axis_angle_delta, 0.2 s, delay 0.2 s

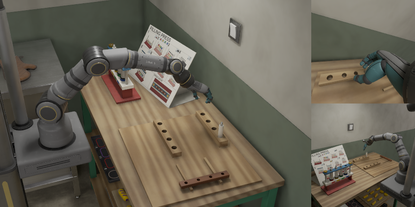R 673 -65 184, 25 27 -93, 73 -68 0, 33, tips 13 16 105, 18 63 105, 4 62 105. Base. Camera -33 -1346 1085, 30 79 -54, 93 -36 0

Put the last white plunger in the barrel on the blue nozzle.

position: 4.0 -9.2 -3.5; rotation: 0.21 -0.27 -0.94 6.3; gripper: 3.4; thumb: 0.0 0.0 0.0; index: 0.0 0.0 0.0; middle: 0.0 0.0 0.0
base: 0.0 0.0 0.0
